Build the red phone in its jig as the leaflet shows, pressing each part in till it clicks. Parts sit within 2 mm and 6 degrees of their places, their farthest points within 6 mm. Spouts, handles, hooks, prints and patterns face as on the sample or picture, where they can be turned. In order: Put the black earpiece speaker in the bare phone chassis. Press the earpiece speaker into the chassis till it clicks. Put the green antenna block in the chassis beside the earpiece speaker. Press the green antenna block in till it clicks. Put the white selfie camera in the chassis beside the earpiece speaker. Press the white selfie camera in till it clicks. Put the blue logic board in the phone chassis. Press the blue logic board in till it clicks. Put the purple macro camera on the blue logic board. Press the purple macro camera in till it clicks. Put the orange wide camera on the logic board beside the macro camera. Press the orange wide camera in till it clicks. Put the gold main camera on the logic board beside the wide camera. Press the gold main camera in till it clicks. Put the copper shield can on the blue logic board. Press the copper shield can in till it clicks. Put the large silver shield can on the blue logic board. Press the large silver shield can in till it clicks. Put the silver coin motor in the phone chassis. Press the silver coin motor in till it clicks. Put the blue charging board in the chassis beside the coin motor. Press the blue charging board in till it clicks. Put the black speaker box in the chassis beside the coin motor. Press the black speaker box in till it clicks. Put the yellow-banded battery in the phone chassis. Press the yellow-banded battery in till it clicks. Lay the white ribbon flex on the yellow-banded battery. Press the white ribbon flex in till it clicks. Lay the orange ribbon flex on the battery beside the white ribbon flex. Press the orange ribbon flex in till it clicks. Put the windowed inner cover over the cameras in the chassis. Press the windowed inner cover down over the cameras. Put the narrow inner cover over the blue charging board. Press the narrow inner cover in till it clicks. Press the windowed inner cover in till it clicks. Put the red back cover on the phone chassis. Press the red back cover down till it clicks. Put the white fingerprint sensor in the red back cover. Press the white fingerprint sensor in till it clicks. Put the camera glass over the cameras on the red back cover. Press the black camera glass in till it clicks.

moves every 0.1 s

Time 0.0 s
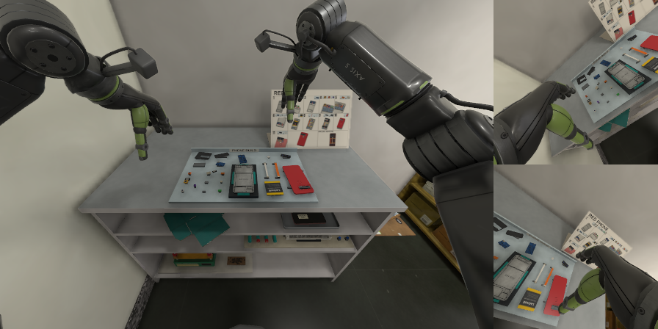C537 R531545375500600499505501600096t515488623i521606624m504606625r487607622l472604602e578533304 L446550336500600500496500400096t515512623i521394624m504394625r487393622l472396602e385537279

R501499499 L501499499
R501497499 L501496499
R501490499e500491500 L501490499e500491500
R501482498e500483500 L501482499e500482500
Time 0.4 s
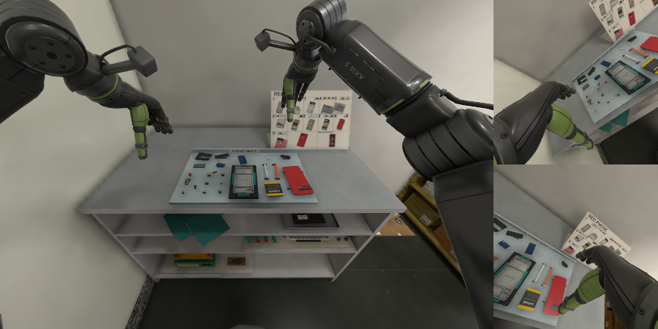C537 R531544375500600499505501600096t515488623i521606624m504606625r487607622l472604602e578534304 L446550336500600499496499400096t515512623i521394624m504394625r487393622l472396602e386538279

R501475498e499478500 L501475498e501478501
R502474499e498477500 L501473498e502478502
R501474499e498476500 L501474499e501477501
R501476499e499478500 L501476499e500478500
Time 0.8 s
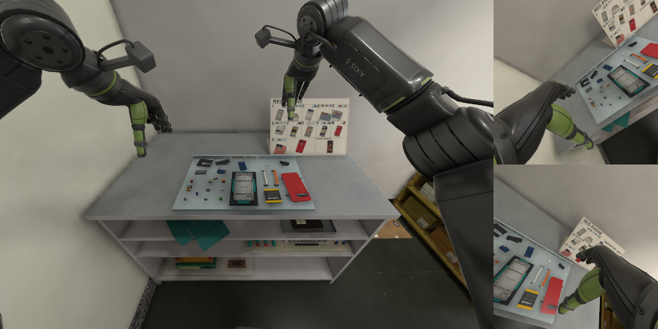C537 R531543375500600499505501600096t515488623i521606624m504606625r487607622l472604602e577533304 L446549336500600500496500400096t515512623i521394624m504394625r487393622l472396602e386537280

R501478499e500479500 L501479499e500479500
R501481498e501481500 L501480499e500480500
R501485498e502485501 L501485498e499483499
Re501492501 L501492498e498490499
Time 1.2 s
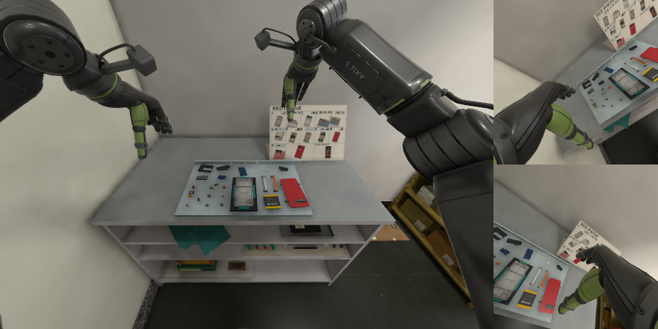C537 R531544375500600499505501600096t515488623i521606624m504606625r487607622l472604602e578533304 L446550336500600500496500400096t515512623i521394624m504394625r487393622l472396602e385537279

Le500497500
hold
hold
hold
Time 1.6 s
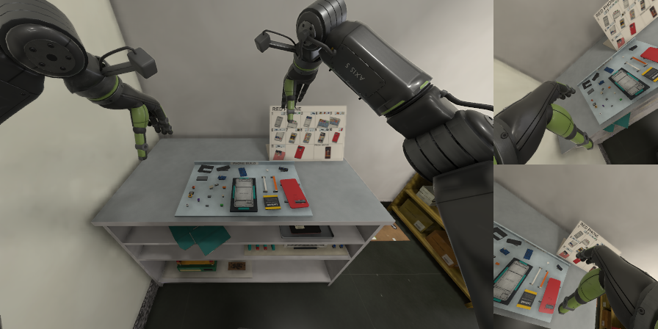C537 R531545375500600499505501600096t515488623i521606624m504606625r487607622l472604602e578533304 L446550336500600499496499400096t515512623i521394624m504394625r487393622l472396602e385537279

hold
B506499501
B516498503
B527497506
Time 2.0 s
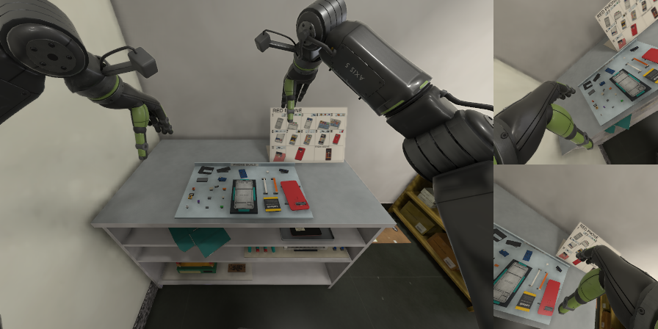C537 R531544375500600500505500600096t515488623i521606624m504606625r487607622l472604602e578533305 L446550337500600500496500400096t515512623i521394624m504394625r487393622l472396602e386537280

B537496508
B545495509
B549495509
B550495510
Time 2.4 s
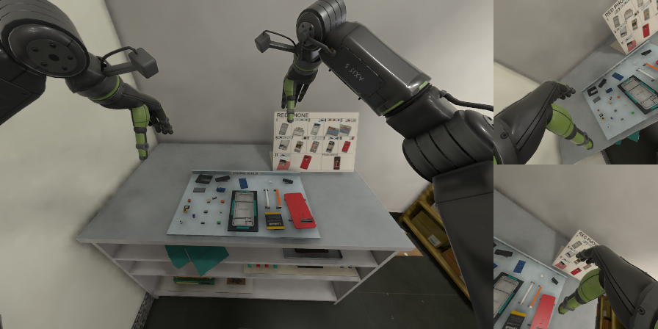C538 R531545375500600499505501600096t515488623i521606624m504606625r487607622l472604602e578533301 L446550336500600499496499400096t515512623i521394624m504394625r487393622l472396602e385537277

B549495510
B546495510
B539496508
L501498497 B531497506
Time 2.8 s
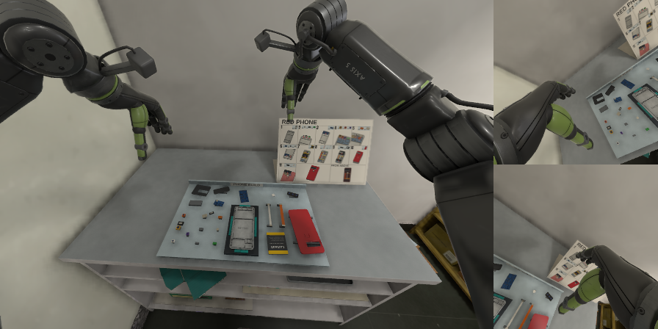C538 R531545374500600499505501600096t515488623i521606624m504606625r487607622l472604602e578533301 L446550335500600499496499400096t515512623i521394624m504394625r487393622l472396602e385536276

B521498504
B509499502
hold
hold
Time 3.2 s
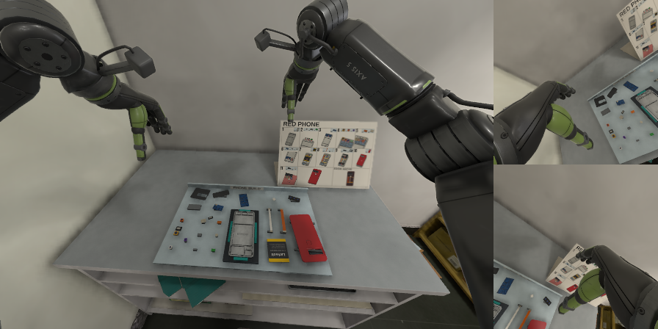C538 R531544374500600499505501600096t515488623i521606624m504606625r487607622l472604602e579533304 L446550335500600500496500400096t515512623i521394624m504394625r487393622l472396602e385536278

hold
hold
hold
hold
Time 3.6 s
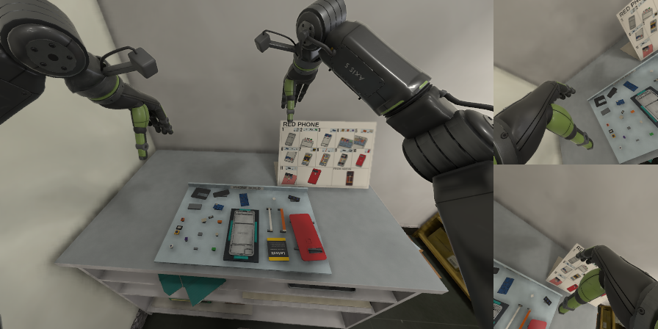C538 R531545375500600499505501600096t515488623i521606624m504606625r487607622l472604602e578533304 L446550336500600499496499400096t515512623i521394624m504394625r487393622l472396602e385537279

hold
hold
hold
hold
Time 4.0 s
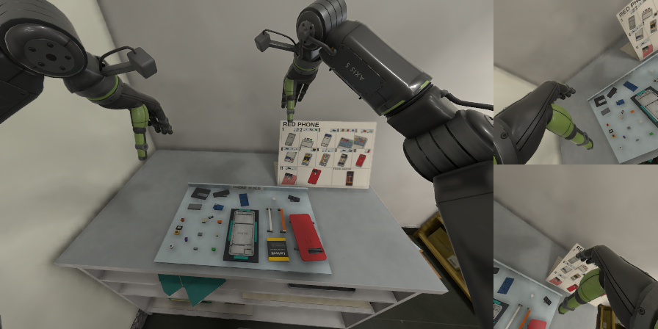C537 R531544375500600499505501600096t515488623i521606624m504606625r487607622l472604602e578533304 L446550336500600500496500400096t515512623i521394624m504394625r487393622l472396602e385537279

Ri499500500m500496500
Ri497500500m500476497r500484501l500495502
Ri496500500m501449480r500456492l502471507
Ri495500500m502445456r502438465l506442491
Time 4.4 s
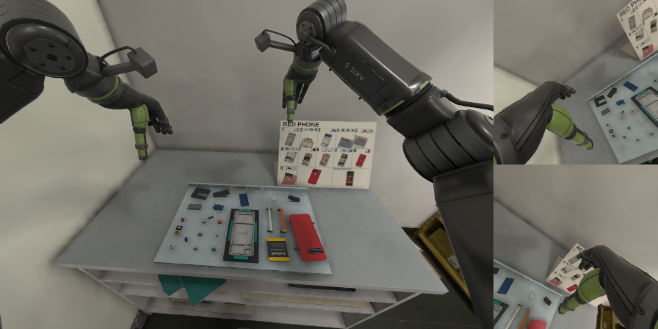C537 R531545375500600499505501600083t515488623i518605624m505567615r487575619l473586608e578533304 L446550336500600499496499400096t515512623i521394624m504394625r487393622l472396602e385537279

Rm502465456r503452448l507441463
Rm501487472r503477457l505466455
Rr501496479l501493468
Rm500499495l500501487
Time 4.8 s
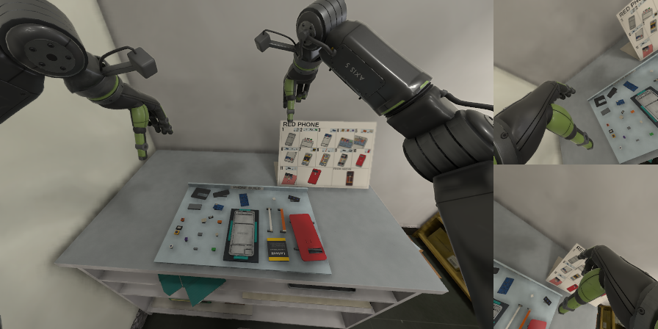C537 R531545375500600499505501600072t515488623i515605624m506544578r490539570l478539564e578533304 L446550336500600500496500400096t515512623i521394624m504394625r487393622l472396602e385537279

Rr500501496l500500494
hold
Rr500500498
Rr500500499 Lm500503500
Li498500500m500520498r500513502l500503502
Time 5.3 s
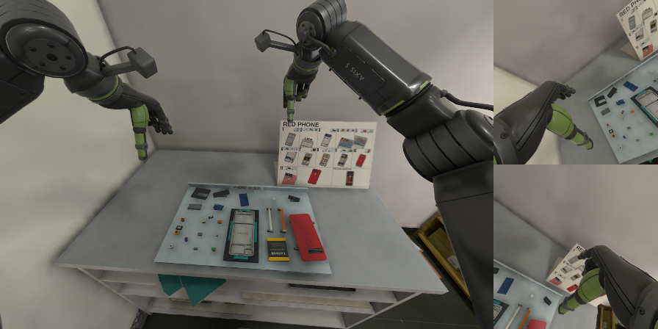C537 R531545375500600499505501600072t515488623i515605624m506544574r490540567l478539559e578533304 L446550336500600500496500400096t515512623i521394624m504394625r487393622l472396602e385537279

Li496500500m500547483r500546492l502524507
Li495500500m502556459r502561468l506556494
Lm502540454r503550450l507561465
Li498500500m502516467r502522454l505538452
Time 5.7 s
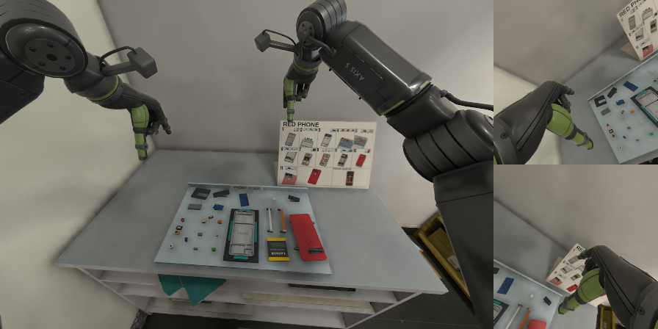C537 R531545375500600499505501600072t515488623i515605624m506544574r490540566l478539559e578533304 L446550336500600500496500400073t515512623i516395624m506453589r489455593l477451597e385537279

Lr501505475
Lm500501495r500500491l500499486
Lm500500498r500500497l500500496
Ll500500498
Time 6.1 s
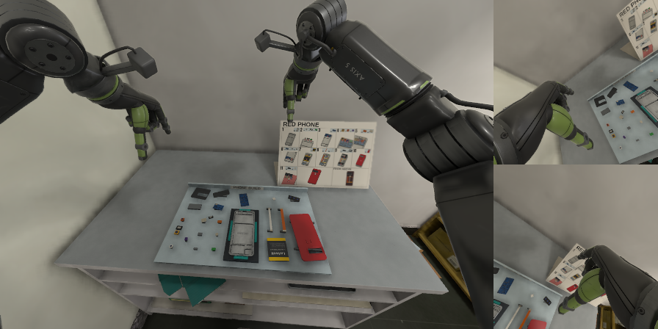C537 R531545375500600499505501600072t515488623i515605624m506544574r490540566l478539559e578533304 L446550336500600500496500400072t515512623i516395624m506456574r490460567l478461560e385537279

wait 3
R500500499
R498500499500500502500
R494502499500499506500
R489503499500499510500e504505500
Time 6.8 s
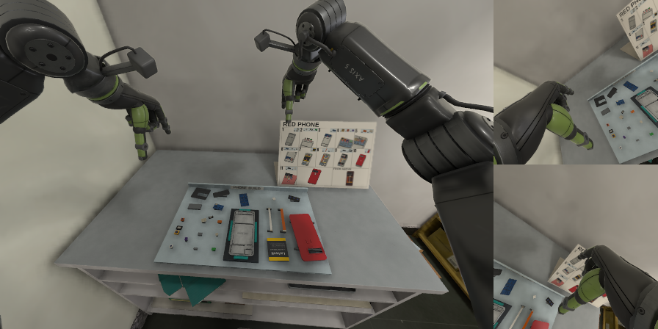C537 R529545375496600499504501600072t515488623i515605624m506544574r490540566l478539559e578534304 L446550336500600500496500400072t515512623i516395624m506456574r490460566l478461560e385537279

R483504499500499514500e505506500
R478504497500499518500e506509501
R473504496498499522500e506511501
R470501494497499526500e509514500
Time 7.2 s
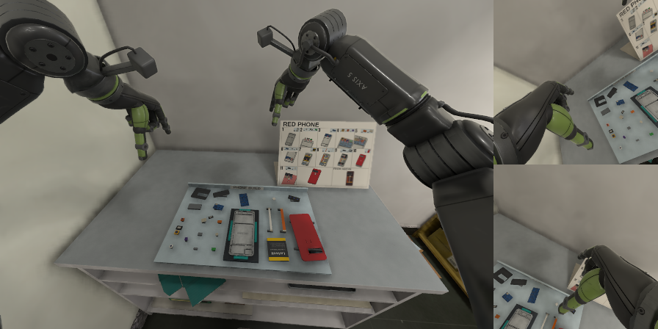C537 R518547374471596497502504600072t515488623i515605624m506544574r490540566l478539559e581537305 L446550336500600500496500400072t515512623i516395624m506456574r490460566l478461560e385537279

R468497491495500530500e510516500
R466493487493500534500e512518499
R467488485490501538500e512520499
R470481482486501541500e513521498
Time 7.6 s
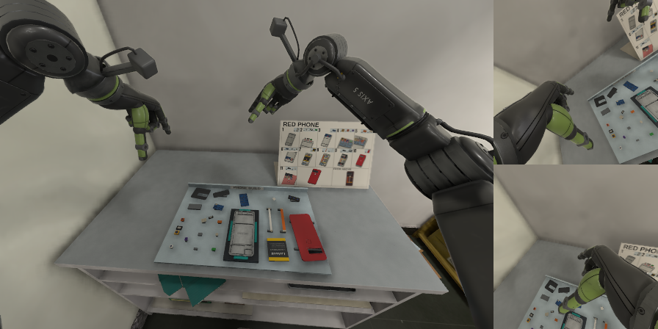C537 R502544369429569488498516599072t515488623i515605624m506544574r490540566l478539559e586545305 L446550336500600500496500400072t515512623i516395624m506456574r490460566l478461560e385537279

R475474481481502544500e513522497
R482467481477502547500e515524495
R492463482472502548500e515525494
R503459485468502549500e515525493
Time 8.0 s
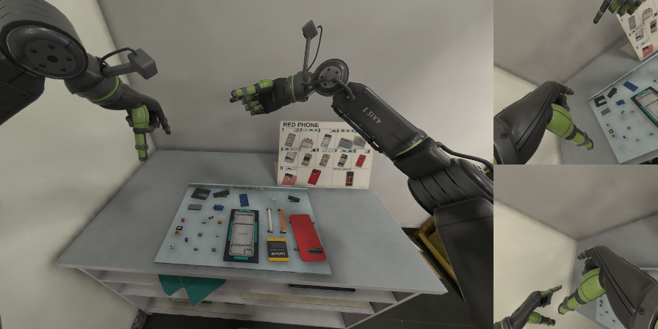C537 R492529361402503478482543588072t515488623i515605624m506544574r490540566l478539559e592554303 L446551336500600500496500400072t515512623i516395624m506456574r490460566l478461560e385537279

R515459490464501550500e514528492
R527461496461500552500e515528490
R538467502458498552500e516525488
R546478509455497552500
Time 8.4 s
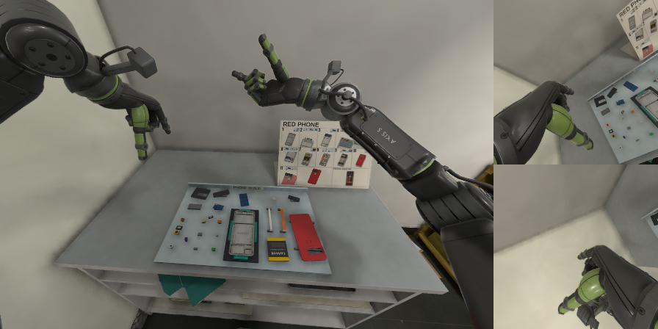C537 R503509360430429502441559555072t515488623i515605624m506544574r490540566l478539559e599564299 L446550336500600500496500400072t515512623i516395624m506456574r490460566l478461560e385537279

R552490515454496551500
R556504518453495551500
R557518520453495551500
R554533519453496551500
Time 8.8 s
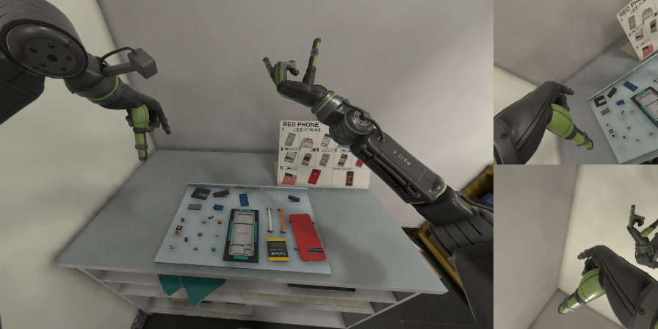C537 R529510371490420560405525517072t515488623i515605624m506544574r490540566l478539559e606574292 L446550336500600500496500400072t515512623i516395624m506456574r490460566l478461560e385537279

R549546516454497550500
R543557511455498548500e512518481
R537565503456500546500e513514480
R530569495457503544500e512513481
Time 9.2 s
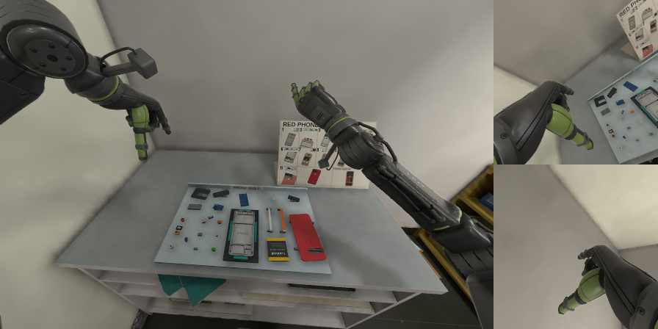C537 R549537378525485596408465518072t515488623i515605624m506544574r490540566l478539559e612582283 L446550336500600500496500400072t515512623i516395624m506456574r490460566l478461560e385537279

R523572486458505541500e510512482
R517571478460507537500e509510482
R513568471462509533500e509508482
R509563465464511529500e508506484
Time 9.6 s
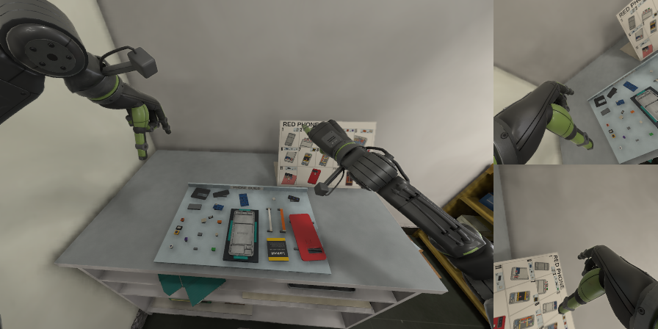C537 R557571369522556580439444556072t515488623i515605624m506544574r490540566l478539559e617587275 L446550336500600500496500400072t515512623i516395624m506456574r490460566l478461560e385537279

R507558461466512524500e508505485
R505550458469512520500e507503486
R504544457471512517500e506502487
R503537459474512513500
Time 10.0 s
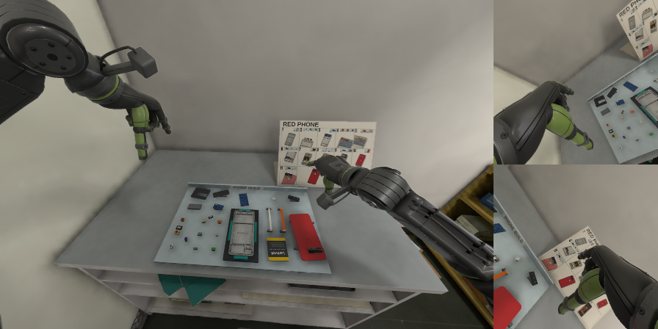C537 R560595350509591540467464588072t515488623i515605624m506544574r490540566l478539559e621588268 L446550336500600500496500400072t515512623i516395624m506456574r490460566l478461560e385537279

R503530461477511510500
R503524465480510508500
R503519469484508505500
R502514474487506503500
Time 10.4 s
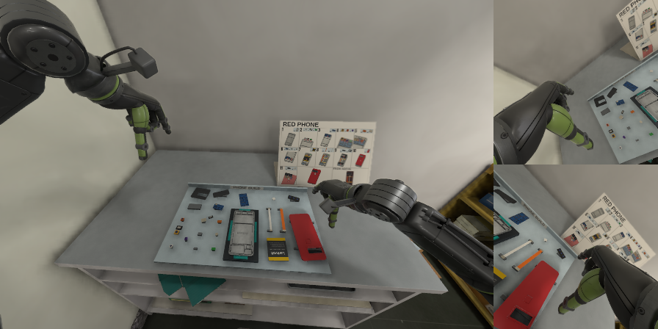C537 R561607334502599511484490598072t515488623i515605624m506544574r490540566l478539559e623589264 L446550336500600500496500400072t515512623i516395624m506456574r490460566l478461560e385537279

R502509481490505502500
R501505488494503502500
R500502494497502501500
R500500497
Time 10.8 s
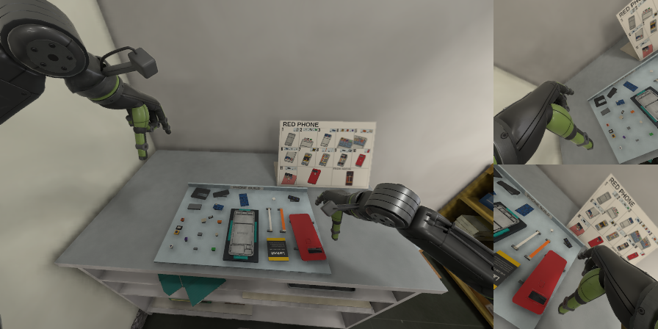C537 R561611327500600500490500599072t515488623i515605624m506544574r490540566l478539559e623589262 L446550336500600500496500400072t515512623i516395624m506456574r490460566l478461560e385537279

hold
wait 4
R500498499
hold
hold
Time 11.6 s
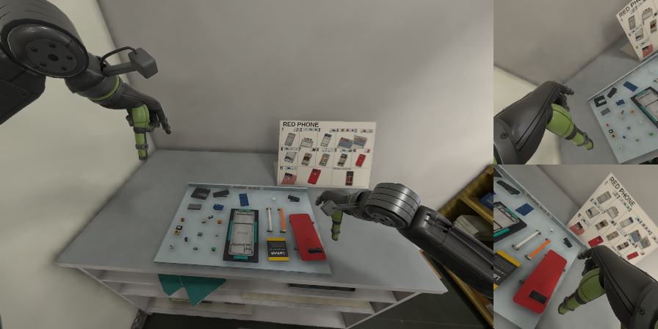C537 R561610327500600500490500600072t515488623i515605624m506544574r490540566l478539559e623589263 L446550336500600500496500400072t515512623i516395624m506456574r490460566l478461560e385537279

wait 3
Rt500510501i500484501 L500501499t500490501i500510501
R500500499t500512501i500483498 L499505499500501500500t500488501i500511501
R500501499t500513501i500485496 L498510498t500487501i500513500
R500502499t500510497i501486483 L496515498500501500500t500490497i499513490
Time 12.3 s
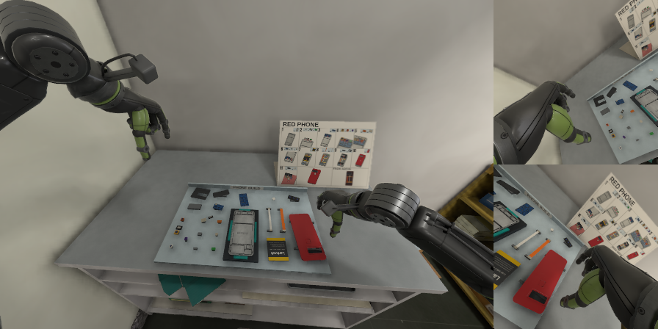C537 R561611327500600500490500600052t515499624i515588622m506544574r490540566l478539559e623589262 L446553336500600499495499400055t515501624i516406625m506456574r490460566l478461560e384538279

R500503499t500511491i501488485 L495521498500502500500t500489491i500514484
R500504499t501513483i501490489 L494526498t501487483i501512484
R500504499t501510485i501491497 L494530497500501500500t501490485i502510491
R500505499t501511490i502488499 L493532497501502500500t500489490i501510497
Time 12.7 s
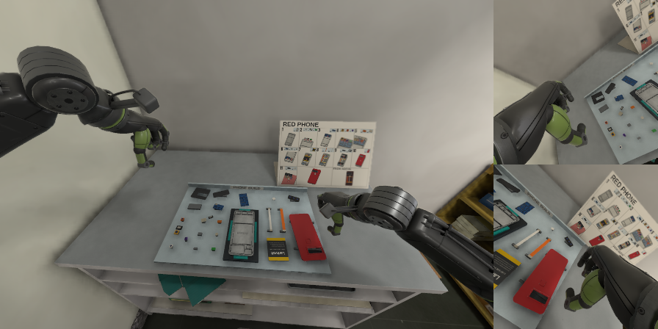C537 R561613327500600500490500600029t517515610i516574608m506544574r490540566l478539559e623590262 L444564336500600499493499400031t517485610i516424608m506456574r490460566l478461560e380544275

R500505499t500510497i501488500 L493533497t500490497i501512500
R500505499t501512499i501495500 L493533497500501500500t501489499i501511500
R500505499t501509500i500496500 L493533497500501500500t501491500i500505500
R500505499t501506500 L493533498500502500500i501504500
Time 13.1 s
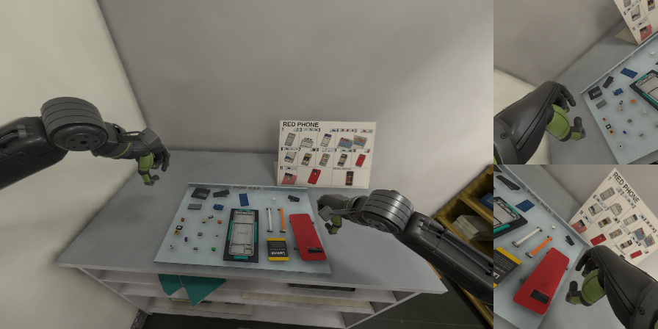C537 R561615327500600500490500600012t517527607i518564608m506544574r490540566l478539559e624591261 L441579335500600500490500400013t517473607i518436608m506456574r490460566l478461560e376550269

R500505499t500502500i500499500 L494533498t500495500
R500505499t500504497i502491496m500500499r500500498l501500499 L494533497500501500500t500502499i501505498r500500499
R500504499t500500499i500499500m501500500r499500500l501500500 L493532497501501500500t501490494i503515492m500500498r500500497l501500498
R500504499t501507497i501492497m500500499r500500499 L493533497501502500500t501498499i500502499m500500501r500499500l501500500
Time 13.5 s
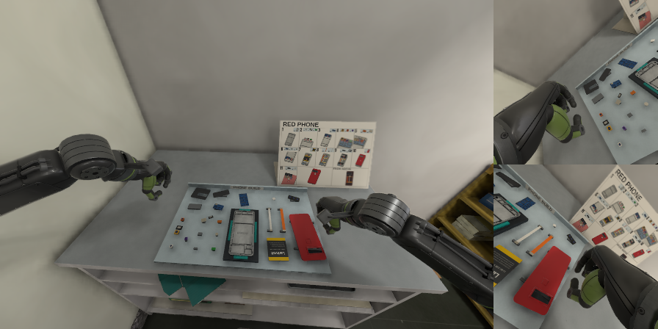C537 R561618327500600500490500600004t517532605i519558606m506544574r490540565l479539559e623592260 L438594334500600500488500401006t517469605i519442606m506456574r490460565l478461559e374555263

R500505499t500501501i499504502m500500501r500500501l500500501 L494533497t501487495i501509496m500500498r500499499l501500498
R501505499 L494533498500501500500t500503502i498492504m500500501r500500501l500500501
R501505499 L494532498500501500500t499503502r500500501
R500505500 L493532498500501500500i498492504
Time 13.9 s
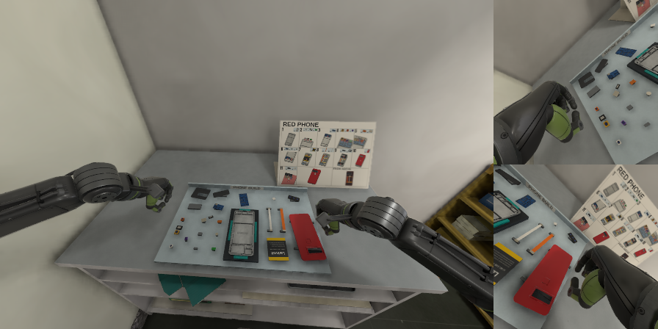C537 R562620327500600500490500600004t518533606i518561608m506544574r490540566l479539560e624592259 L435609333500600500486500401001t518465605i519442606m506456574r490460566l479461559e373558259

R500504500 L494530498500502500500t500503502
R500504499 L495526498e498500497
R500503499 L497520498501501500500
R501502499 L498513499501501500500
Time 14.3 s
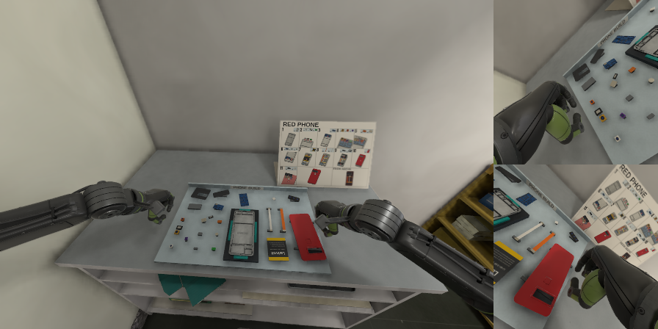C537 R561622327500600500490500600005t517533606i518561608m506544575r490540566l479539560e623593258 L433620332500600500483500401005t518468606i518439608m506456574r490460566l479461560e372559257

L499508499
L500503500
hold
L500499499
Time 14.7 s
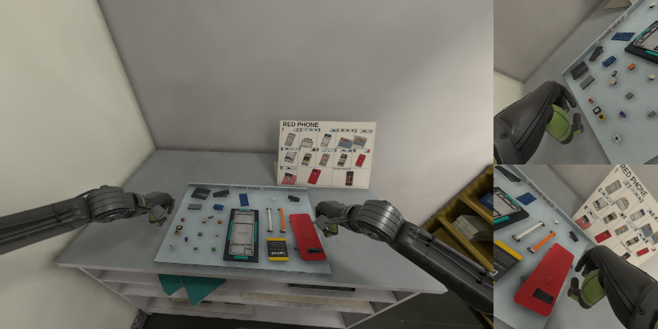C537 R562623327500600500490500600005t517533606i518561608m506544575r490540566l479539560e624593258 L433623332500600500483500401006t518468606i518439608m506456574r490460566l479461560e372560257

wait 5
L501498499
hold
hold
hold
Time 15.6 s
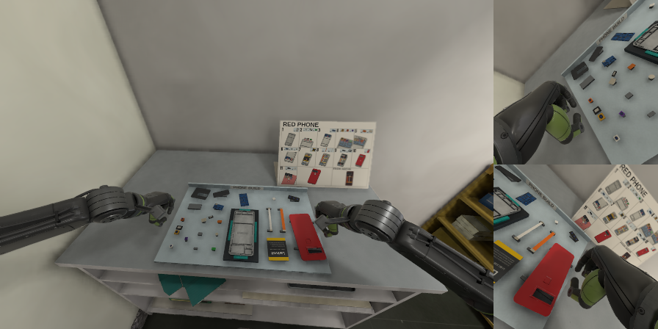C537 R562623327500600500490500600005t517533606i518561608m506544575r490540566l479539560e623593258 L433623332500600500483500401006t518468606i518439608m506456574r490460566l479461560e372560257

L502497500500497500500t500499500
L506496500500492500500
L513498502500489500500
L520501504500487500500
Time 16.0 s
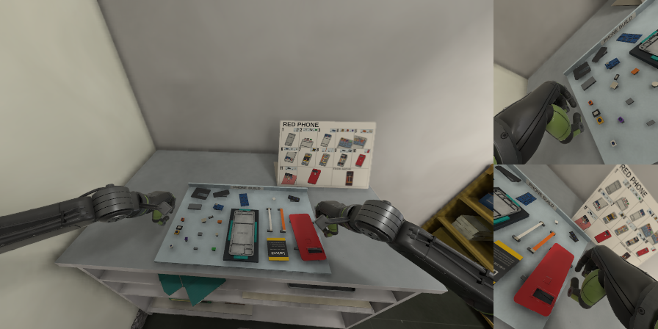C537 R562623327500600500490500600005t517533606i518561608m506544575r490540566l479539560e624593258 L436622333500600500493500400005t518467606i518439608m506456574r490460566l479461560e373561261

L528504507500486500500
L534507509500485501500
L537510510500485501500
L539511509500486500500
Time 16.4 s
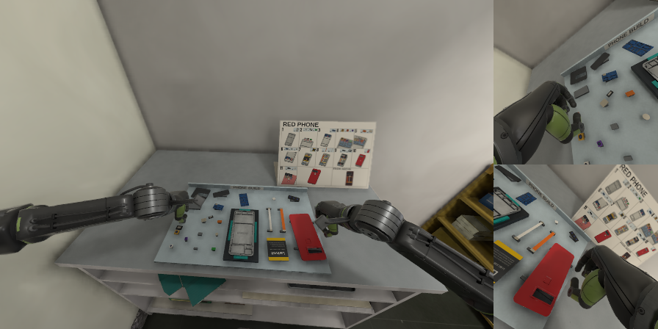C537 R561623327500600500490500600005t517533606i518561608m506544575r490540566l479539560e623593258 L449625337500600500515500401005t518467606i518439608m506456574r490460566l479461560e383566280

L536512508500486500500
L531511507500486500500e536512534
L523511505500487500500
L516509503501489500500
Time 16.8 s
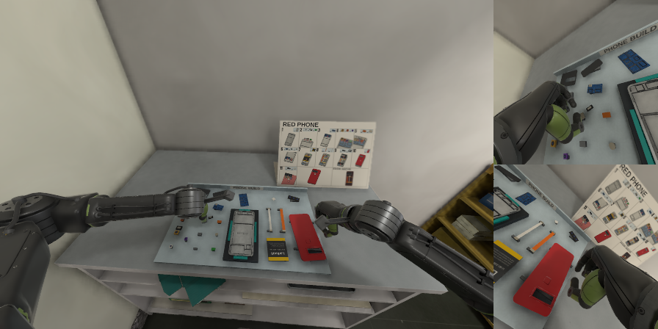C537 R561623327500600500490500600005t517533606i518561608m506544575r490540566l479539560e623593258 L462631341500600500535500406005t518467606i518439608m506456574r490460566l479461560e397572295

L508506501500492500500
R499499499 L502502500500495500500
hold
L499500499500499500500
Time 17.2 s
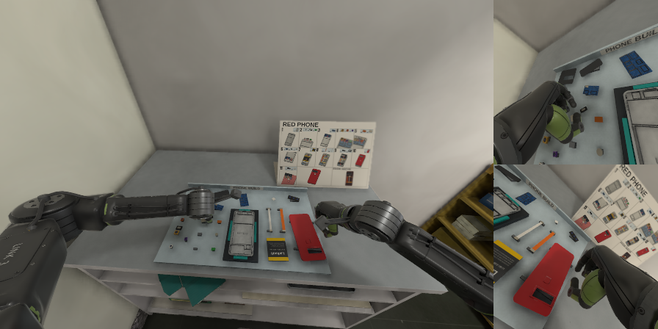C537 R561623327500600500490500600005t517533606i518561608m506544575r490540566l479539560e623593258 L464633341500600500542500409005t518467606i518439608m506456574r490460566l479461560e401574297

hold
L500499499
hold
hold
L501503501500502500500
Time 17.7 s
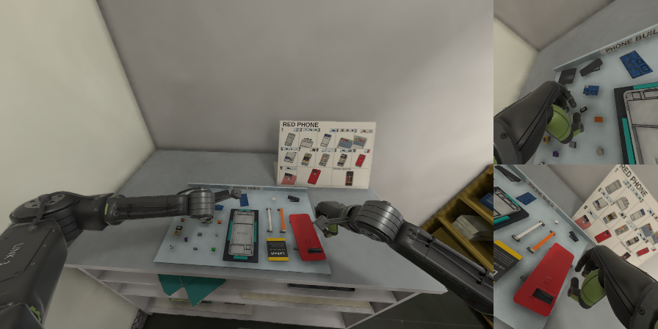C537 R561623327500600500490500600005t517533606i518561608m506544575r490540566l479539560e623593258 L464633341500600500543500410005t518467606i518439608m506456574r490460566l479461560e401574298

L502507503500503500500
L502509504500504500500
L501508504501503500500
L501507502501502500500
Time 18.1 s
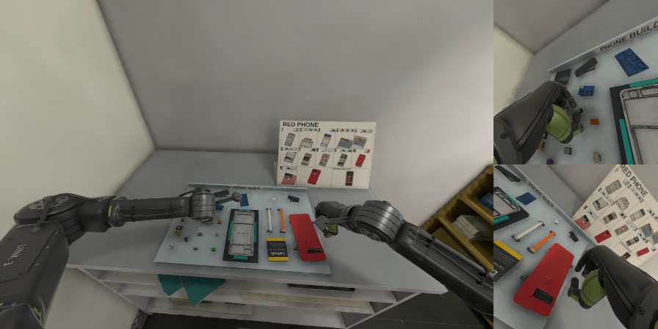C537 R561623327500600500490500600005t517533606i518561608m506544575r490540566l479539560e623593258 L465637343500600500538500408005t518467606i518439608m506456574r490460566l479461560e402576297

L500506500
L500504499
L499502499
hold
